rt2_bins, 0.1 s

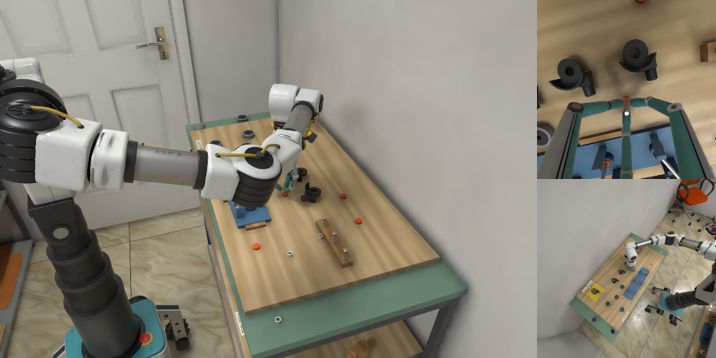R 612 -34 53, 0 0 -100, -81 -59 0, 12, tips 0 -12 200, 12 7 200, -10 6 200. Base. Camera 154 -885 782, 35 73 -59, 89 -45 -3

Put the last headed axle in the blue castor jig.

0 128 128 128 128 128 128 251 128 129 128 127 127 128 129 127 128 128 128 128
